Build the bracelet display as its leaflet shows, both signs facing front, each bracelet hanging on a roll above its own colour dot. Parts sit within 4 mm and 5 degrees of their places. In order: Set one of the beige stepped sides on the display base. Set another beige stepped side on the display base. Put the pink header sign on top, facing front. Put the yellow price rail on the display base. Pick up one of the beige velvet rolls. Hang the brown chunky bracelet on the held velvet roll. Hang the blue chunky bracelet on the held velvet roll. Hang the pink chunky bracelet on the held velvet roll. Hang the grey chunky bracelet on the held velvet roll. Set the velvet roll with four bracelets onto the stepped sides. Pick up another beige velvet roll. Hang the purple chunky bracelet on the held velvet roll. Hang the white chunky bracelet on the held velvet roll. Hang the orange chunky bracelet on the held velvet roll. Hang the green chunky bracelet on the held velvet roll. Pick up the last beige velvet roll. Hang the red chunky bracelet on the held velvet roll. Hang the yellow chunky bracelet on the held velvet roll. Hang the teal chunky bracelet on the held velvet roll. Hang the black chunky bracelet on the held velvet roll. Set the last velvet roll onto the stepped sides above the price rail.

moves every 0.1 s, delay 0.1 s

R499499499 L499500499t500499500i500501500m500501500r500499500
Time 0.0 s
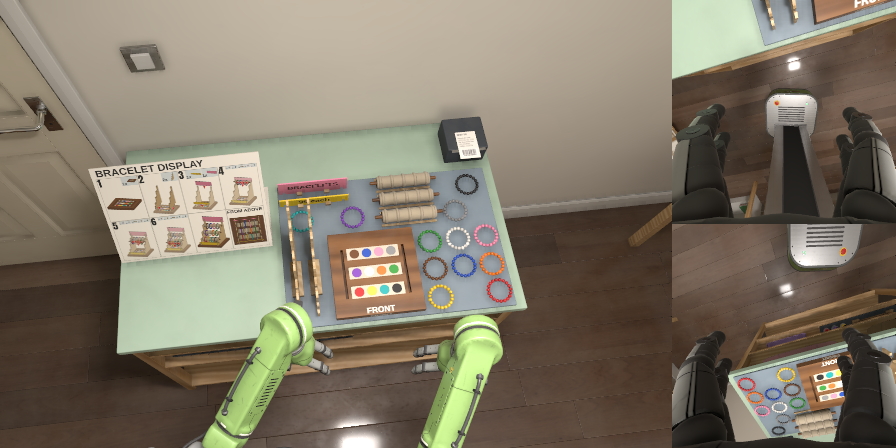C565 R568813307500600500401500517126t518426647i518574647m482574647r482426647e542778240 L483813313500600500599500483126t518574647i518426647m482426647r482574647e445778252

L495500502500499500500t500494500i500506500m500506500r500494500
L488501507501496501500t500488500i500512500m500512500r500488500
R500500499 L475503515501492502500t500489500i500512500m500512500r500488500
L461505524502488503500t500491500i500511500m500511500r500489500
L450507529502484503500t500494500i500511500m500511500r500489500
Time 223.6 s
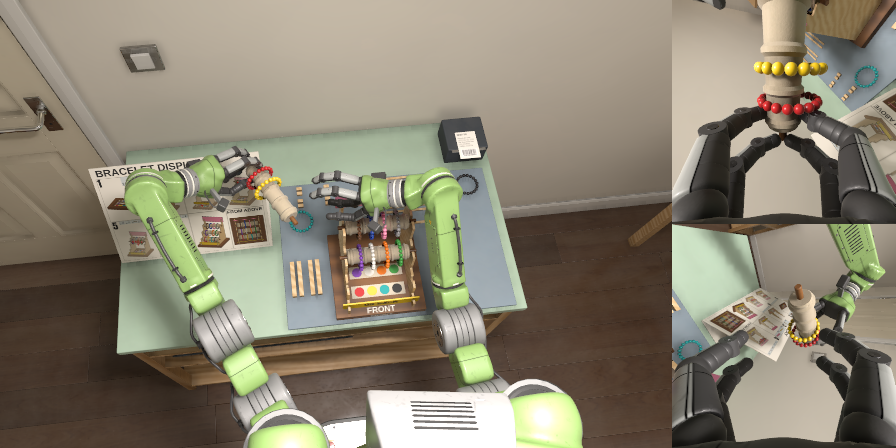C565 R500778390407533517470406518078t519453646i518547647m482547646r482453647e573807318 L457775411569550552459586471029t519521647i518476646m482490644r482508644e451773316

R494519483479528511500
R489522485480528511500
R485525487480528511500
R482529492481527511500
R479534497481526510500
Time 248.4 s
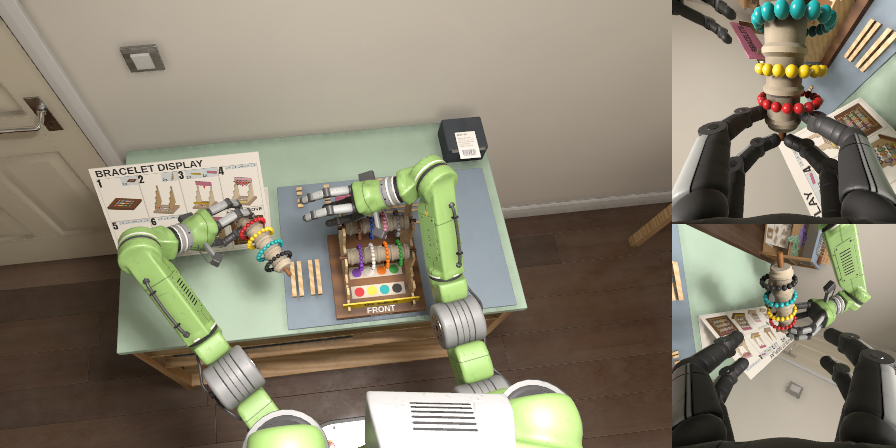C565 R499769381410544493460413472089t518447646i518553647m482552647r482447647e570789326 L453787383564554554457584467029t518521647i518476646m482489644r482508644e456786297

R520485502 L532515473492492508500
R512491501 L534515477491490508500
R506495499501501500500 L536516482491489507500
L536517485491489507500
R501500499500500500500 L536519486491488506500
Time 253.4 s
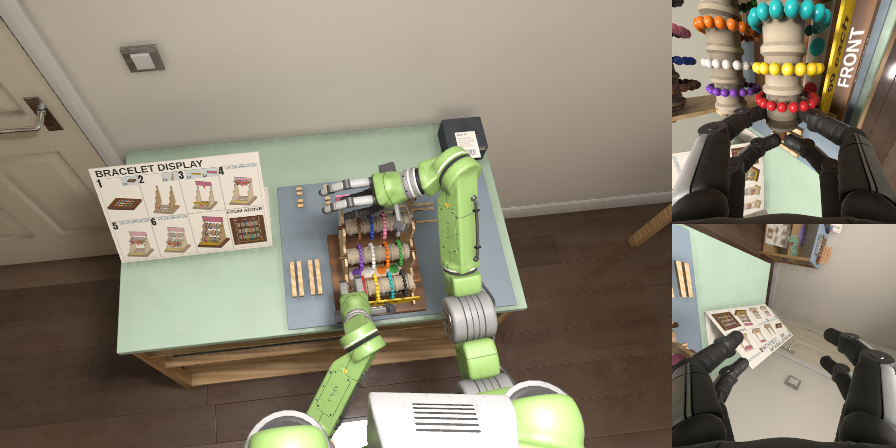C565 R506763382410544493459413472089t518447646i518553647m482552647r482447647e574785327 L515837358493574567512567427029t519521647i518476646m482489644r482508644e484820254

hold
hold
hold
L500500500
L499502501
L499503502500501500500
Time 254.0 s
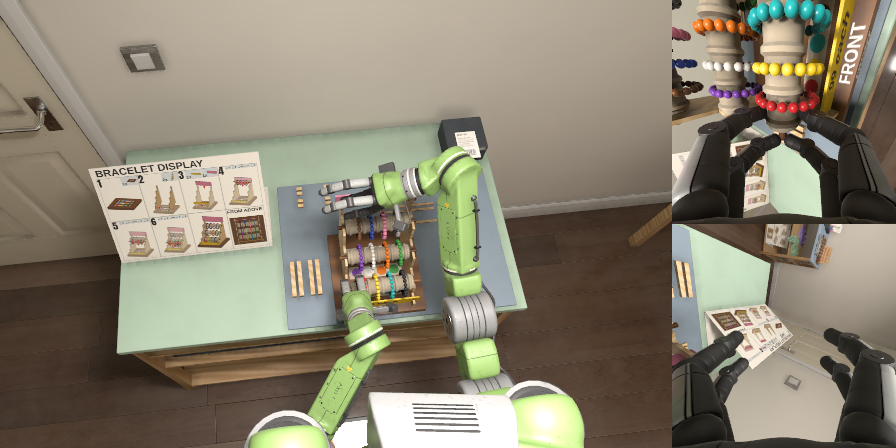C565 R506763382410544493459413472089t518447646i518553647m482552647r482447647e574785327 L516836358490575566510567426029t519521647i518476646m482489644r482508644e485820256

L499503503
L499503503
L499503503501500500500
L499503503
L499503502500501500500
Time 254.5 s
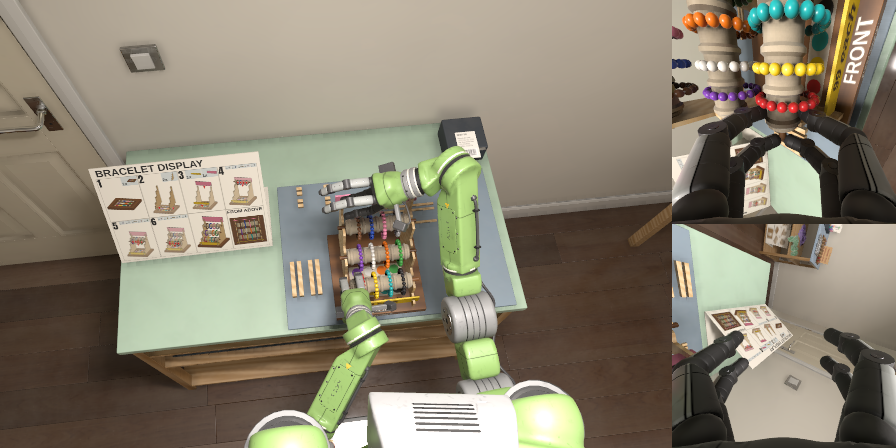C565 R506763382410544493459413472089t518447646i518553647m482552647r482447647e574785327 L515838360490574566508567426029t519521647i518476646m482489644r482508644e485821256

L500503503
L500503503
L500504503
L499504502
L499503502
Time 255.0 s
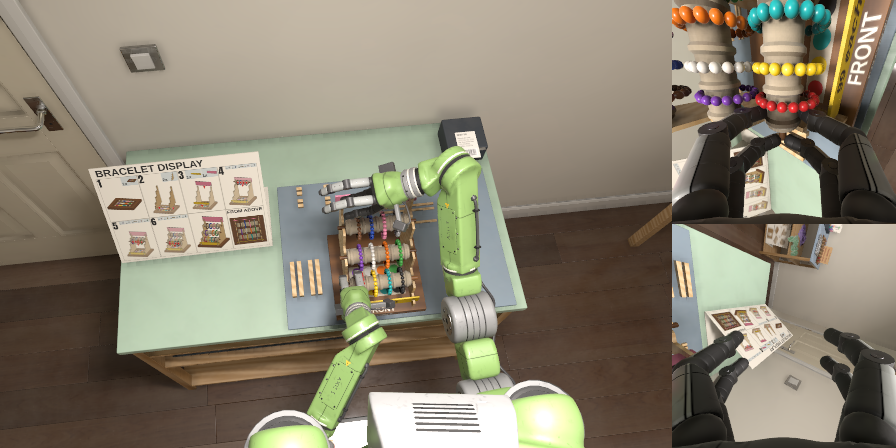C565 R506763382410544493460413472089t518447646i518553647m482552647r482447647e574785327 L515841362491575566508567426029t519521647i518476646m482489644r482508644e486821257

L500503502
L500504502
L500504500
L500505499
L500505499
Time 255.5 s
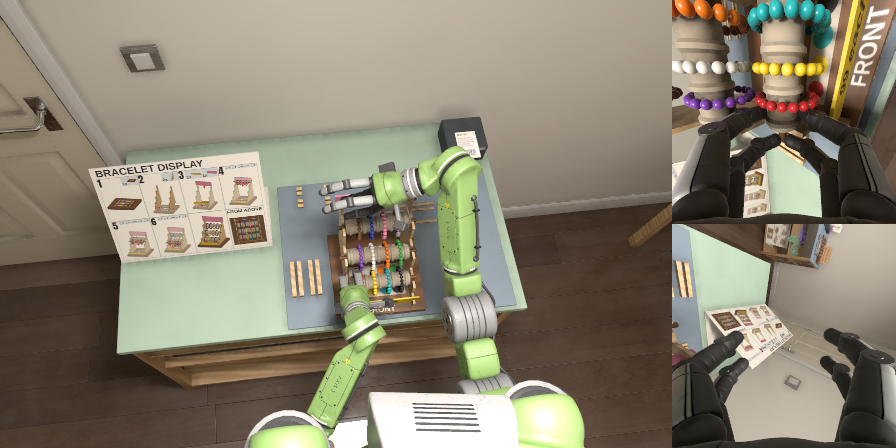C565 R506763382410544493460413472089t518447646i518553647m482552647r482447647e574785327 L514843363491574566508567426029t519521647i518476646m482489644r482508644e486822258

L500505499
L500505499
L500504499
L500502499
hold
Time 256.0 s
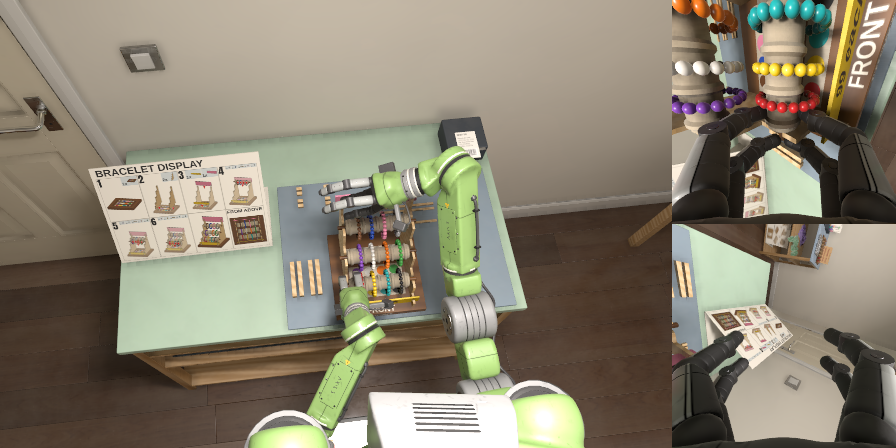C565 R506763382410544493460413472089t518447646i518553647m482552647r482447647e574785327 L514846364491574566508567426029t519521647i518476646m482490644r482508644e486823257

hold
hold
hold
hold
hold
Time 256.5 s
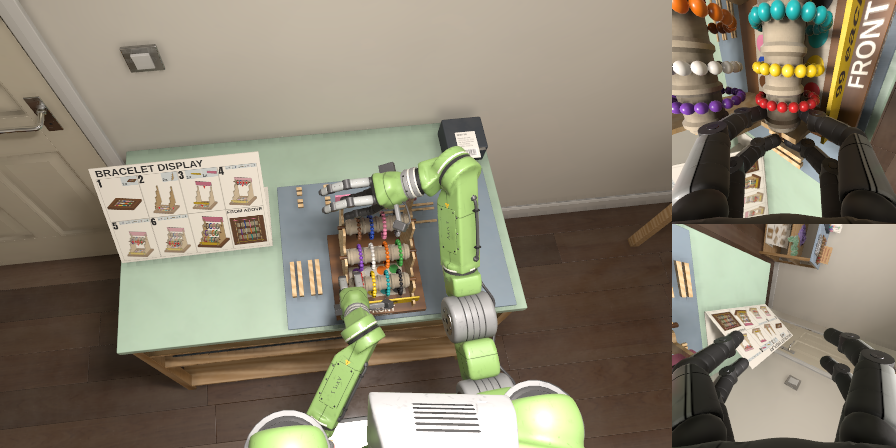C565 R506763382410544493460413472089t518447646i518553647m482552647r482447647e574785327 L514846364491574566508567426029t519521647i518476646m482489644r482508644e486823257

hold
L500500500
hold
L500501499
L500501499t499481492i500524491m500511495r500490495
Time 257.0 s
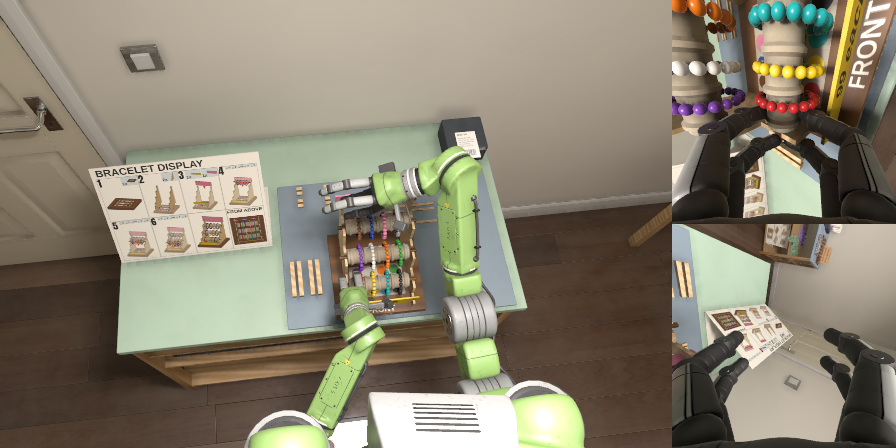C565 R506763382410544493460413472089t518447646i518553647m482552647r482447647e574785327 L514847364491574566508567426029t519521647i518476646m482490644r482508644e486823257

L500501499t500493498i500509498m500504499r500497499
Lt500501500i500499500m500499500r500501500
Lt500501500i500499500m500499500r500501500
L500500499500500501500t500502500i500499500m500498500r500502500
Lt500502500i500498500m500498500r500502500
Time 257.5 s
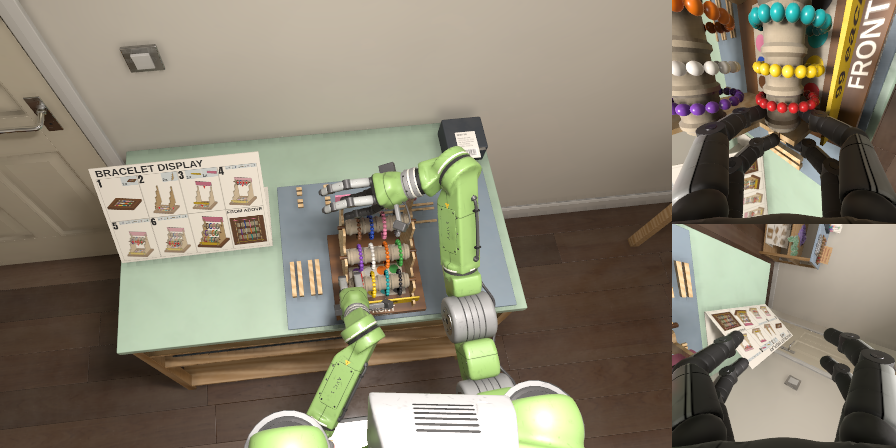C565 R506763382410544493460413472089t518447646i518553647m482552647r482447647e574785327 L514847364491574566508567426034t519523647i518473647m482487644r482510644e486823257

Lt500505500i500495500m500492501r500508501
Lt500505500i500493500m500488502r500514502
Lt500503500i500496500m500489502r500514502
Lt500500499i500500499m500492501
L500499499t500501500i500501500m500494501r500508501
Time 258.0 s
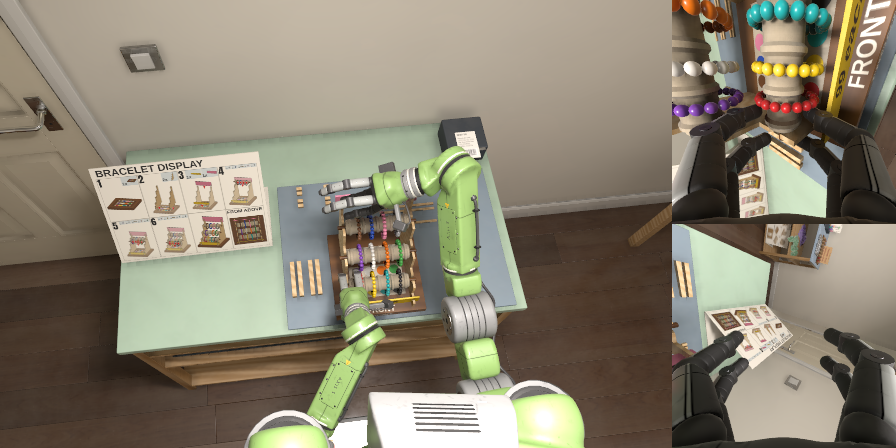C565 R506763382410544493460413472089t518447646i518553647m482552647r482447647e574785327 L514847364490574566507567426045t519528647i518467647m482476646r482522646e486823257

L500499498i500502500r500509501
Li500502500m500497500r500509501
L499498497t500501500i500502500r500508501
Lr500507500
Lr500506500
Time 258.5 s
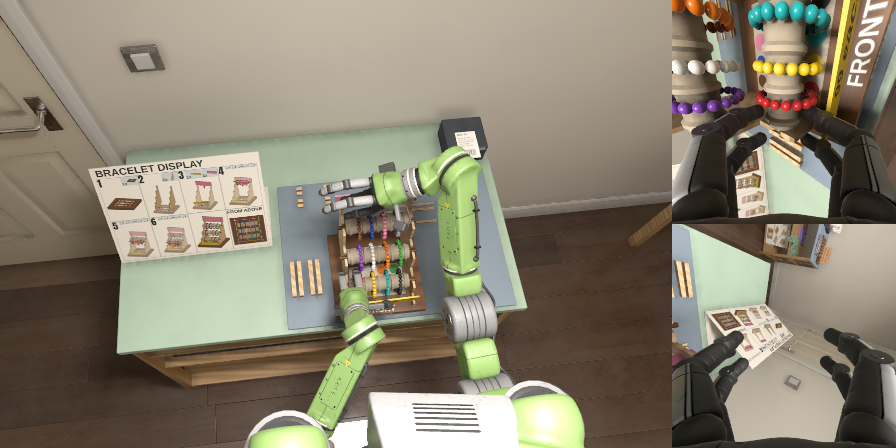C565 R506763382410544493460413472089t518447646i518553647m482552647r482447647e574785327 L514846363490574566507567426043t519530647i518470646m482471647r482530647e486823256

hold
hold
L500495494
L501489489r500504501
L502481484r500502501
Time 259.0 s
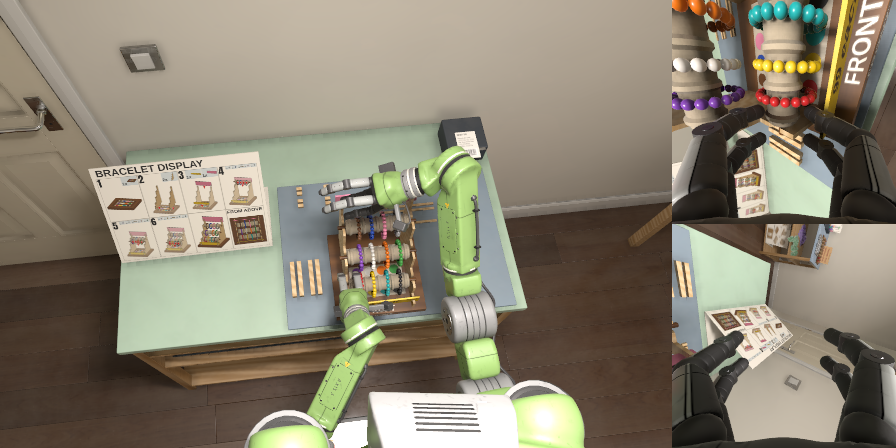C565 R506763382410544493460413472089t518447646i518553647m482552647r482447647e574785327 L514845362490574566507567426043t519530647i518470646m482471647r482533646e485822256

L503475479r500497500
L505464474503503499500r500496500
Re500499501 L508455472507507499500e488497486
L510447474510513499500r500498500
L512445479512517500500
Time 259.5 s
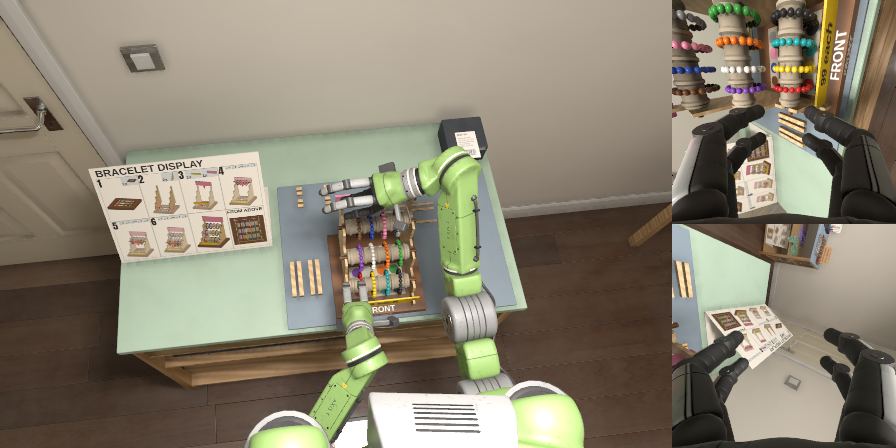C565 R506763382410544493460413472089t518447646i518553647m482552647r482447647e574785327 L517824349499568573501573432043t519530647i518470646m482471647r482531647e479819248

L512448484511516500500
L511457489507512500500
L508470493504508500500
L505481496502505501500
L503490498
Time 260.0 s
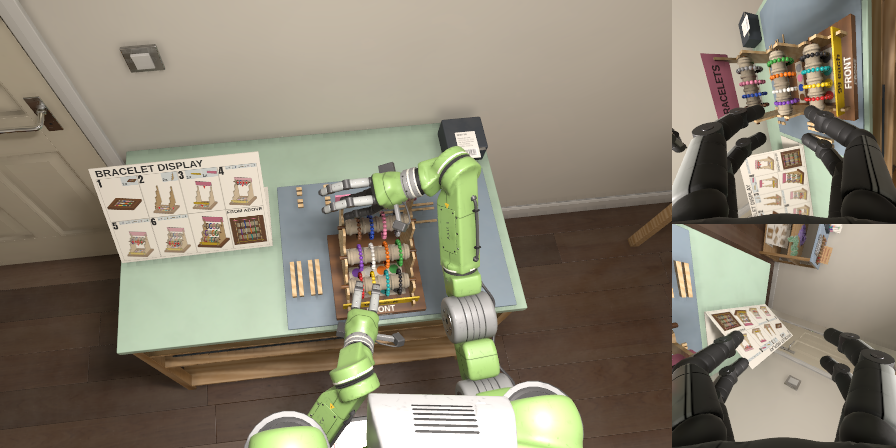C565 R506763382410544493460413472089t518447646i518553647m482552647r482447647e574784327 L522805344513559579488581442043t519530647i518470646m482471647r482530647e477817247

hold
hold
hold
R505494499500501500500
R512486501500503500500
R524475502500506500500
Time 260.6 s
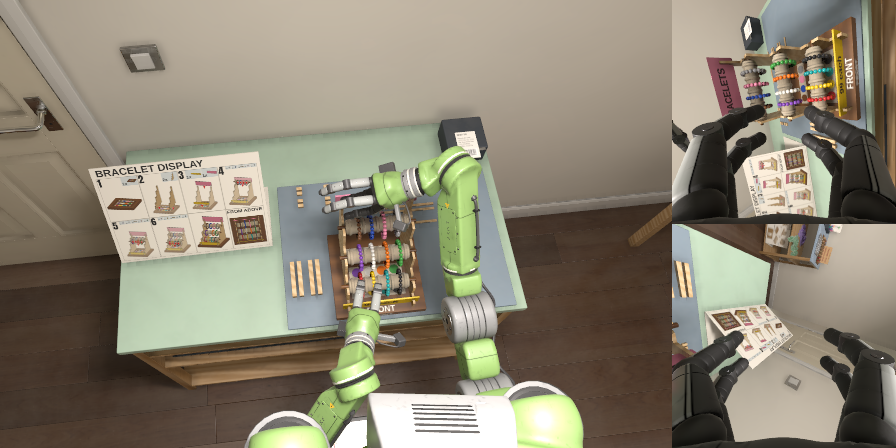C565 R508762382410544494459413472089t518447646i518553647m482552647r482447647e575783327 L523804344514559579487581442043t519530647i518470646m482471647r482530647e478817248

R533465503500508500500
R539458504500509500500
R541456505500510500500 Le506513508
R541456505501510500500
R539458505500510500500 L500500499
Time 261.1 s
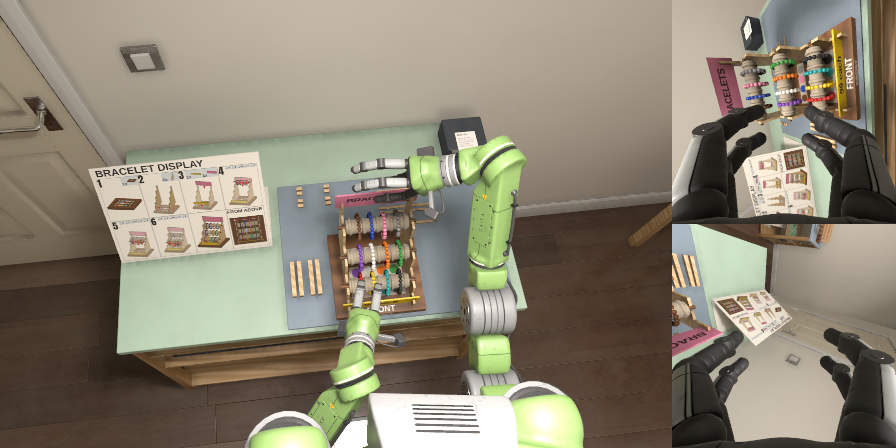C565 R524744385410544507456413478089t518447646i518553647m482552647r482447647e582774328 L523804343514559579487581442043t519530647i518470646m482471647r482530647e478818248

R534464504500509500500
R527471502500507500500
R518480501501504500500
R510487500501503500500
R504494500
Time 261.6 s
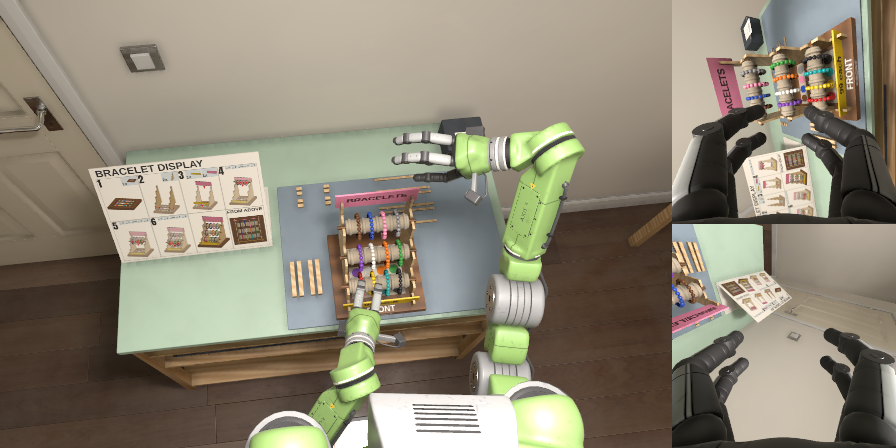C565 R541727388412544520453413484089t518447646i518553647m482552647r482447647e591760329 L523804343514559579487581442043t519530647i518470646m482471647r482530647e479818249

hold
hold
hold
hold
B499500501
B493497506
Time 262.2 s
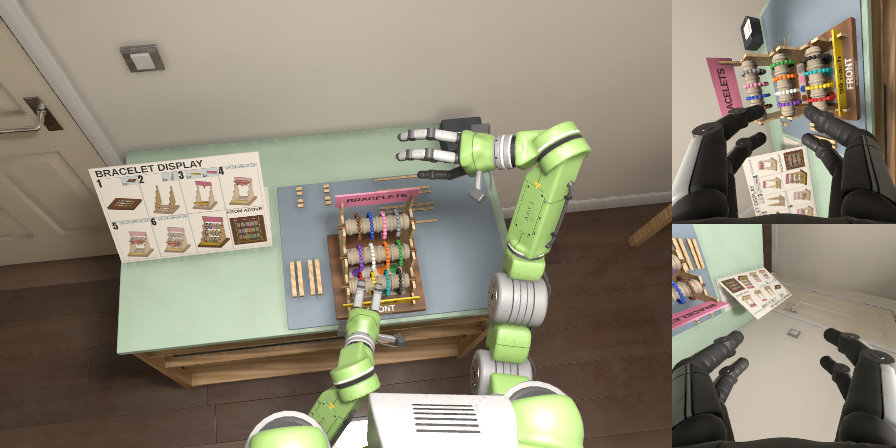C565 R542726388413544521453413485089t518447646i518553647m482552647r482447647e592760329 L523804343514559579487581442043t519530647i518470646m482471647r482530647e479818249

R500499498 B481490516
R501498495500500500500 B468481527
L504497493501500500500 B457475536
R507496491 B451471540
B450470541
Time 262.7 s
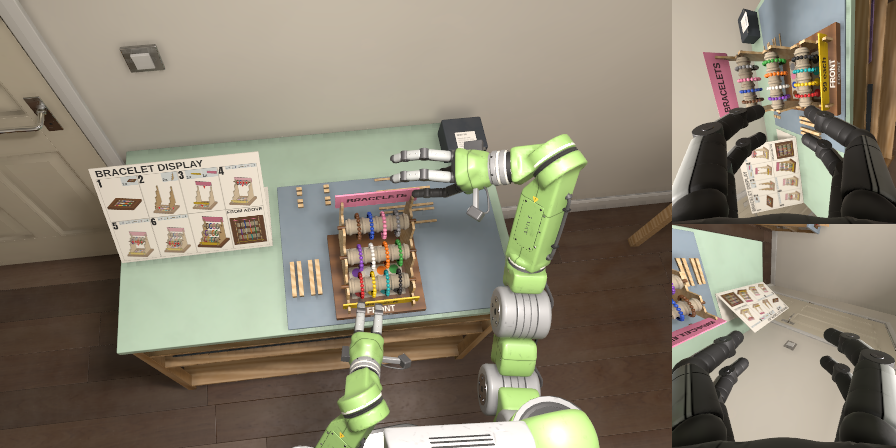C565 R539726374411544513454413481089t518447646i518553647m482552647r482447647e594760321 L524804328507559580493581441043t519530647i518470646m482471647r482530647e486818233

B454472539
B463478533
B474485523
L495502504 B487492511
hold
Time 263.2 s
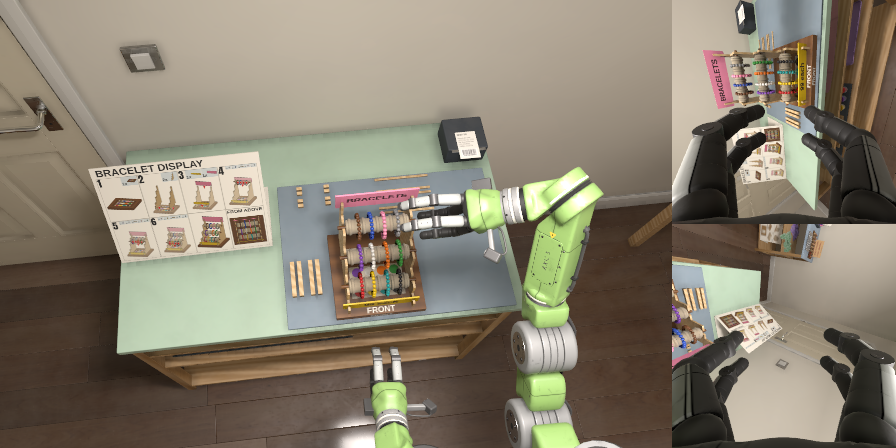C565 R540726354410544502457413475089t518447646i518553647m482552647r482447647e600760308 L531803307497559581499581441043t519530647i518470646m482471647r482530647e506818206

hold
hold
hold
hold
hold
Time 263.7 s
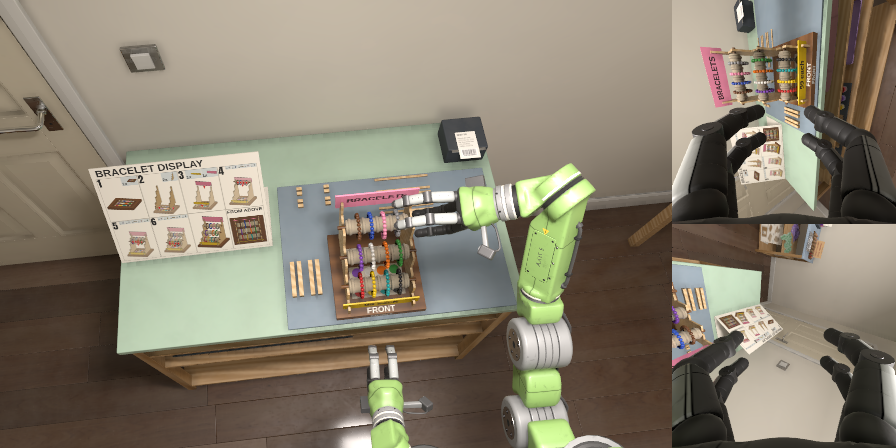C565 R539726356410544502457413476089t518447646i518553647m482552647r482447647e600760308 L529804308498559581499581441043t519530647i518470646m482471647r482530647e506818206

hold
hold
hold
hold
L499500501500498499500t500503500i500496500m500496500r500503500
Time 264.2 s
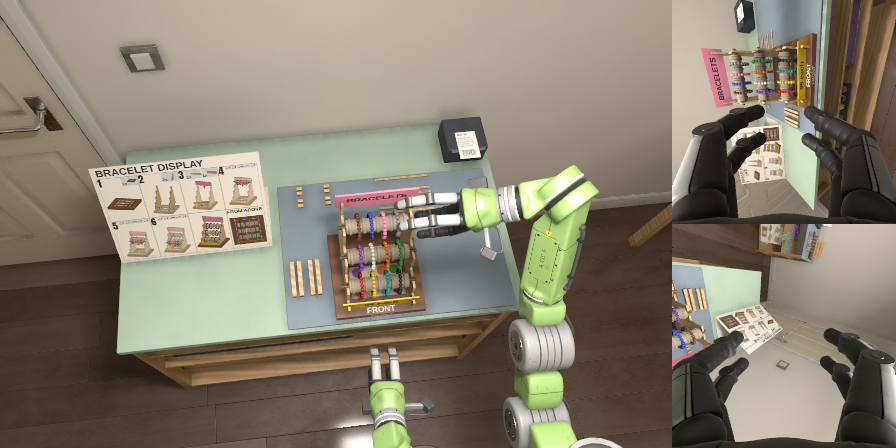C565 R539726355410544502457413476089t518447646i518553647m482552647r482447647e600760308 L530804308498559581499581441043t519530647i518470646m482471647r482530647e506818206

L498500503499496498500t500509500i500491500m500490500r500509500e505502508
L496500508499493497500t500514500i500486500m500485500r500514500e509504516
L494501514498489495500t500517500i500483500m500482500r500517500e511502521
L491502520497486493500t500518500i500481500m500482500r500518500e513497526
L490503524496483492500t500518500i500481500m500482500r500519500
